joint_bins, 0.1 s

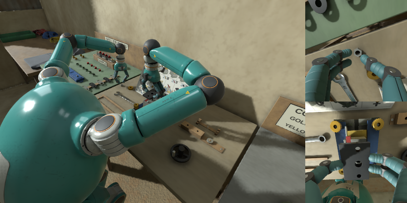R joints 129 62 -69 116 -66 97 -4, 403 -95 1009, 1 -1 -100, 0 -100 1, 44, tips 0 -31 130, 12 29 131, -12 30 131. L joints 126 83 -101 101 -73 81 18, 504 310 882, -7 3 -100, 92 -39 -7, 17, tips 0 17 145, 12 -16 147, -12 -16 146. Torso joints 379. Base. Camera -59 -533 1453, 58 54 -61, 69 -72 2

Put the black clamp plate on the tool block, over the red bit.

127 128 128 129 127 127 128 59 128 128 128 128 128 128 128 128 128 128 128 128 128 128 128 128 34 128 128 128 128 128 128 128 128 128 128 128 128 128
